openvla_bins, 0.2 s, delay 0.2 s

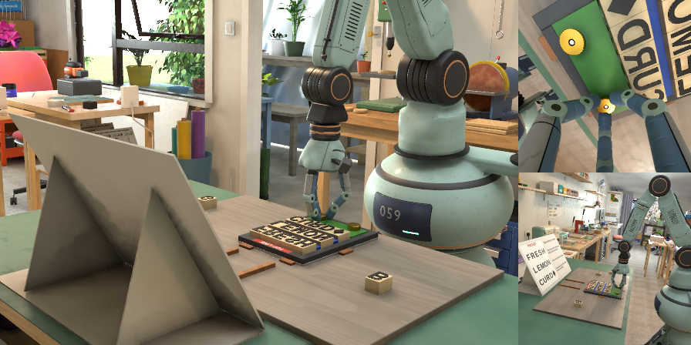R 123 79 1281, -2 97 23, -99 -6 16, 17, tips 0 -15 146, 17 6 146, -14 9 146. Base. Camera 412, 2 -97 -23

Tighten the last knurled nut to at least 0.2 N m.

128 128 128 127 135 130 4 128 128 128 128 129 128 128 128 128 128 128 128
